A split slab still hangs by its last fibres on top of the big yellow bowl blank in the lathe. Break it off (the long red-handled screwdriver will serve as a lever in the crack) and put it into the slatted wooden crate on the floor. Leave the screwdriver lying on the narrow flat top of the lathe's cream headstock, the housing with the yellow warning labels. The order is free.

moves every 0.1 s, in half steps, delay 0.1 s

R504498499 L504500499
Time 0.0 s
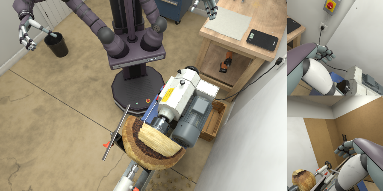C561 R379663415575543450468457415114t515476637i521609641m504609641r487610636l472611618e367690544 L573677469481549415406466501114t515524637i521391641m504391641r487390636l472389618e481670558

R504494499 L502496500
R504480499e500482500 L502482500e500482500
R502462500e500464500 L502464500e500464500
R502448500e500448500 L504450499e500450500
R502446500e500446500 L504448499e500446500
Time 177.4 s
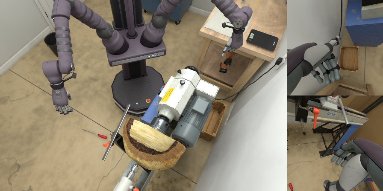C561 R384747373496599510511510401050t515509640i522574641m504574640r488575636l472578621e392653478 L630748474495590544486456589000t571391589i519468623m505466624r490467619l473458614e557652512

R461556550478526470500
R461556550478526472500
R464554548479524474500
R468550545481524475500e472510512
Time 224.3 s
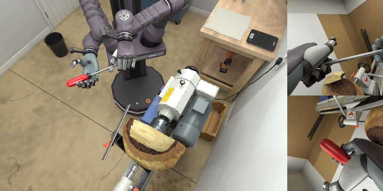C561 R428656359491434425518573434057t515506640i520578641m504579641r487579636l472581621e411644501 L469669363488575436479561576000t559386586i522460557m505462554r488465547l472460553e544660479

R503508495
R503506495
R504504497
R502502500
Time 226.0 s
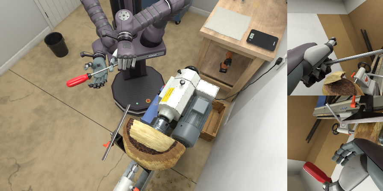C561 R432679373492434425518573434057t515506640i521578641m504579641r487579636l472581621e411644503 L469669364488575436479561576000t559386586i522460557m505462554r488465547l472460553e544660479

hold
hold
hold
Rt500505500i500495500m500494500r500495500l500495500 L517516503498494502500
R500496502498500502500 L533534504499486504500
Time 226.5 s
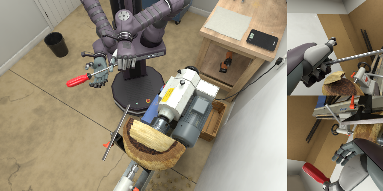C561 R432680374491434425518573434055t515507640i521577641m504577641r487578636l472580621e411644503 L470670364488575435478562576000t559386586i522460557m505462554r488465547l472460553e544660479

R504492497496500511500r500495500l500496500 L547548503499482506500
R504484491494500522500 L551552502502480508500
R508478486490498532500i500498500m500498500 L553554502502480508500
R509472482487498539500t500509499i500493499m500496499 L551554502502478508500
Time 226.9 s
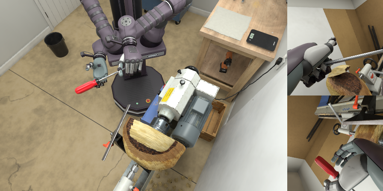C561 R433677372499431427510572431046t516511640i521573641m504572641r487573636l472576621e410644501 L478679363493575434467560573000t559386586i522460557m505462554r488465547l472460553e547660481

R511472482486498543500t499500500i500498500m500499500 L552554504499478506500
R511470482484498546500i500502500m500502500 L552554504499478506500
R511472484484500546500 L554554504499478506500
R511474484484500546500 L553554502501478506500
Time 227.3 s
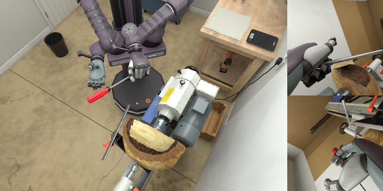C561 R436672369519428434493566426046t515512640i521572640m504572641r487573636l472576621e407645497 L488689363499575434456559567000t559386586i522460557m505462554r488465547l472460553e549660481

R513476485484500546500 L551554502501480506500
R511478486484500546500 L551556502501480506500
R511480486482502546500 L551554502499478506500e513514485
R512482488482502544500 L551556502499478506500
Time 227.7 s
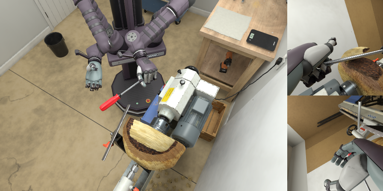C561 R439669366538430440475554420046t515511640i521572640m504573641r487573636l472576621e405646494 L497699363505575434446557562000t559386586i522460557m505462554r488465547l472460553e550662480

R512484488482502544500 L551554502500478508500
R510484488480504545500 L551556502502480508500
R510486490480504545500 L547548503501480506500
R510490490480504545500 L541542502501484504500
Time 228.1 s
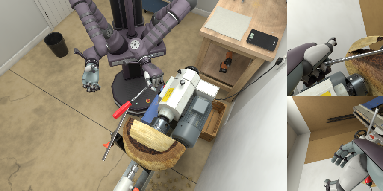C561 R442667364556436447461536415046t515511640i521572640m504573641r487573636l472576621e402647490 L506709363510575435436555554000t559386586i522460557m505462554r488465547l472460553e552664477

R510492490480504545500 L525526503500488502500
R511492492480504543500 L513512504
R511494492478504543500
R509496492478504543500
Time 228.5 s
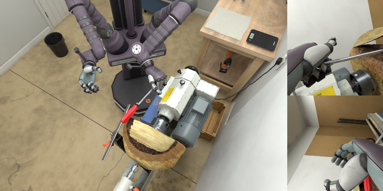C561 R444666362570447453452515413046t515511640i521572640m504573641r487573636l472576621e399648487 L509712363513576436433554551000t559386586i522460557m505462554r488465547l472460553e553665476

R507500493478506543500
R507500493477506541500
R507502495477506541500 L500496502498500502500
R507502493475506541500
